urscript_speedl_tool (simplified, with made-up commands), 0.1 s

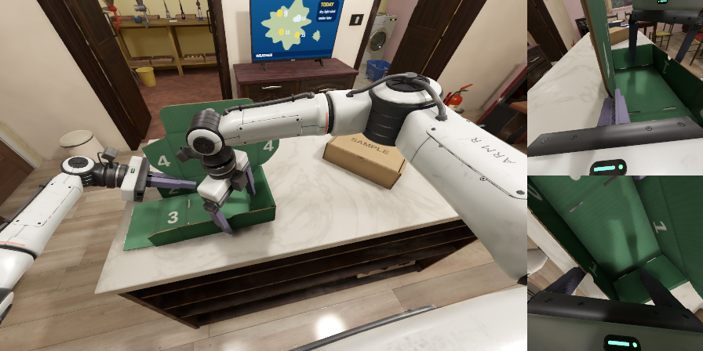R -66 442 300, 12 99 6, 43 -11 89, 120. L -221 435 389, 88 42 23, 25 0 -97, 3. Base. Head -14 46. Camera 1345, 0 72 70, 100 0 0

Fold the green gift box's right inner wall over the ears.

right: speedl(in_tool([-0.017, 0.015, 0.045, 0.01, -0.18, -0.02]), a=5)
right: rq_move(17)
left: speedl(in_tool([0.000, 0.000, 0.000, 0.00, 0.00, 0.00]), a=5)
left: rq_move(255)
set_base([0.000, 0.000, 0.00])
set_head([0.00, 0.00])
